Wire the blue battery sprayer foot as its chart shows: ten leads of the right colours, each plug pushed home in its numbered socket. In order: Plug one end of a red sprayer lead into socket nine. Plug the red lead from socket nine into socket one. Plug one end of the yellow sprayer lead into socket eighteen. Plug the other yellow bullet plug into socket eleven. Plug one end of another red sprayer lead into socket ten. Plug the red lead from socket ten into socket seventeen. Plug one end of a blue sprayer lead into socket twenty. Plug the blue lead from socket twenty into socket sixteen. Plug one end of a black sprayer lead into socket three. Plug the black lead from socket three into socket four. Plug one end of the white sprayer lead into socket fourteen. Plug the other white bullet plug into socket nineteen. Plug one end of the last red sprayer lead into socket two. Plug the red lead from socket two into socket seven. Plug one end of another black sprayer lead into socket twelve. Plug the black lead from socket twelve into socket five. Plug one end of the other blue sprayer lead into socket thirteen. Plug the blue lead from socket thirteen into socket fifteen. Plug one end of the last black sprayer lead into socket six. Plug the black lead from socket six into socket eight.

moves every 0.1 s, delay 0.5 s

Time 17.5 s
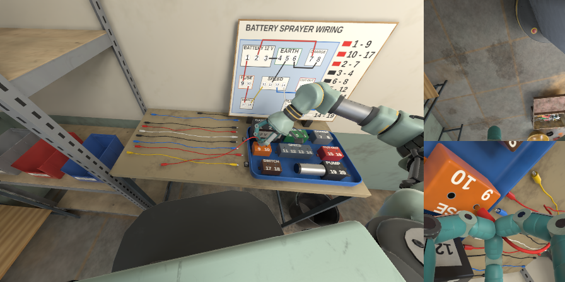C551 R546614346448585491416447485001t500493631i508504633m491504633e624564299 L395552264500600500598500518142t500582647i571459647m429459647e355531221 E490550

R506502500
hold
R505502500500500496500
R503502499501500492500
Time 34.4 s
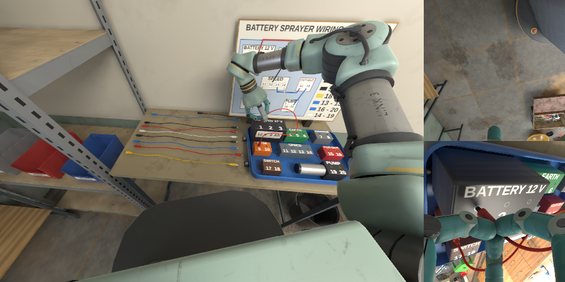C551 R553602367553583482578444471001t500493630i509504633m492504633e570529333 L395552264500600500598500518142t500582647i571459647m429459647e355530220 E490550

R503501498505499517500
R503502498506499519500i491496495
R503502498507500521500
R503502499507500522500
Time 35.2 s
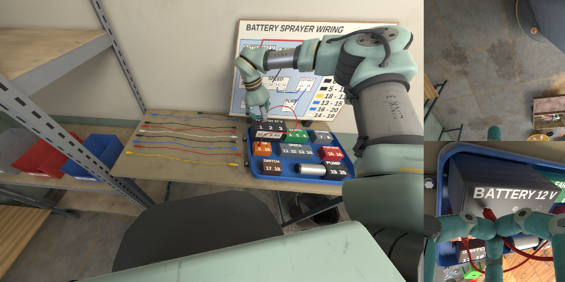C551 R551603368539591487586459468001t500493630i509504632m492504633e580530330 L395552264500600500598500518142t500582647i571459647m429459647e355530221 E490550

hold
R501502499
hold
hold
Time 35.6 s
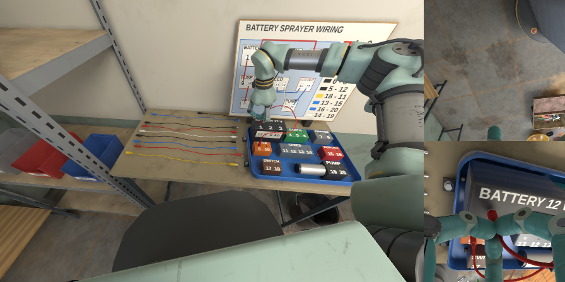C551 R551603368516599495593483466001t500493631i509504632m492504633e594534325 L395552264500600500598500518142t500582647i571459647m429459647e355530221 E490550

hold
R500503498
R500504497t500507495i486494490m513493490
R500505497t500510492i482492485m518491485
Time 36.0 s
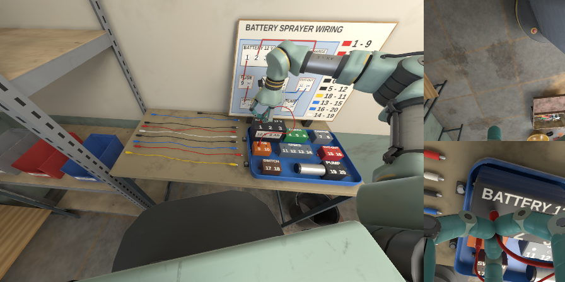C551 R551603368501600500594499466002t500492631i509503632m492504633e602538321 L395552265500600500598500518142t500582647i571459647m429459647e355530221 E490550

R500507498t500511492
R501509498i481491485m518490484
R502510499
R502511499
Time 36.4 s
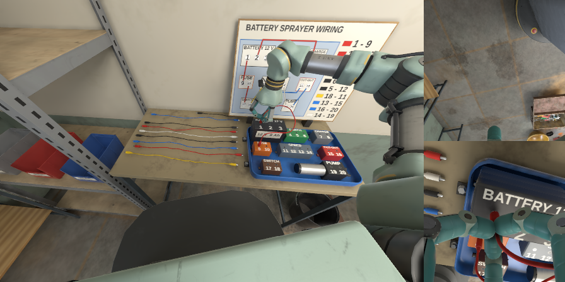C551 R551603368500600500594500466002t500492631i509503633m492504633e603538320 L395552264500600500598500518142t500582647i571459647m429459647e355530221 E490550

R502510499
R502508499
hold
R502509499
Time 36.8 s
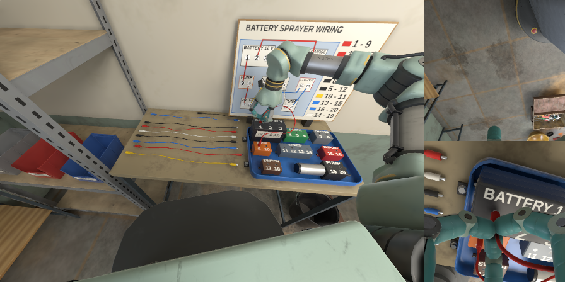C551 R551603368500600500594500466002t500492631i509503632m492504632e603539321 L395552265500600500598500518142t500582647i571459647m429459647e355530221 E490550

hold
hold
hold
R501504499t500510492i482492485m518491485
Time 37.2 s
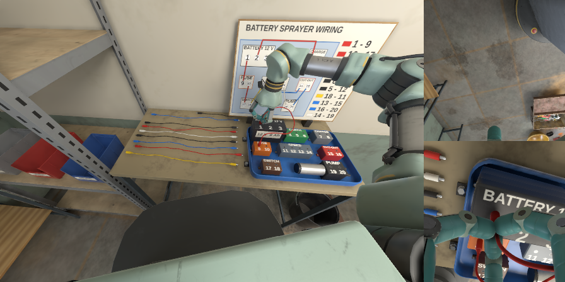C551 R551604368500600501594500466002t500492631i509503632m492504632e603539321 L395552265500600500598500518142t500582647i571459647m429459647e355530221 E490550

R501500499t500505495i488495490m511494490
R501498499t500495500i499502497m500501497
Rt500489501i506506500m492506500
R500496499t500488503i508507501m491507501
R500491499t500492502i509506502m491507502
R496480500i504503501m496503501
